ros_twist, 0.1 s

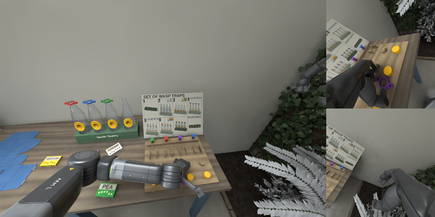R 377 -441 481, 0 0 -100, 100 -8 0, 52, tips 15 13 124, 24 80 125, 7 80 125, -10 40 66, -21 39 59. L 345 -98 26, 0 0 -100, -83 56 0, 30, tips 17 -16 107, 16 -78 107, 6 -44 74, -10 -40 66, -22 -39 59. Base. Head 0 36. Camera 82 -3 645, 81 0 -59, 0 -100 0

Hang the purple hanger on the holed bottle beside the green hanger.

right_twist: {linear: {x: 0.000, y: 0.000, z: 0.000}, angular: {x: 0.00, y: 0.00, z: 0.00}}
right_gripper: {position: 0.052}
right_thumb: {thumb_x: 0.000, thumb_y: 0.000, thumb_z: 0.000}
right_index: {index_x: 0.000, index_y: 0.000, index_z: 0.000}
right_middle: {middle_x: 0.000, middle_y: 0.000, middle_z: 0.000}
right_ring: {ring_x: 0.000, ring_y: 0.000, ring_z: 0.000}
right_little: {little_x: 0.000, little_y: 0.000, little_z: 0.000}
left_twist: {linear: {x: 0.005, y: 0.007, z: -0.037}, angular: {x: 0.00, y: 0.00, z: 0.00}}
left_gripper: {position: 0.030}
left_thumb: {thumb_x: 0.000, thumb_y: 0.000, thumb_z: 0.000}
left_index: {index_x: 0.000, index_y: 0.000, index_z: 0.000}
left_middle: {middle_x: 0.000, middle_y: 0.000, middle_z: 0.000}
left_ring: {ring_x: 0.000, ring_y: 0.000, ring_z: 0.000}
left_little: {little_x: 0.000, little_y: 0.000, little_z: 0.000}
cmd_vel: {linear: {x: 0.000, y: 0.000}, angular: {z: 0.00}}
head: {pan: 0.00, tilt: 0.00}
